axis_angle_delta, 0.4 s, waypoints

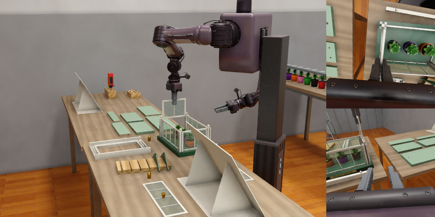R 294 -277 140, 78 56 -26, 59 -81 0, 34. L 458 -44 217, 0 0 -100, -81 59 0, 3. Base. Camera -582 1760 732, 51 -82 -26, -85 -52 -1

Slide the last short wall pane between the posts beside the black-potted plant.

right position: 0.0 0.0 0.0
left position: 0.0 0.0 -5.3; gripper: 0.0
base: 0.0 0.0 0.0
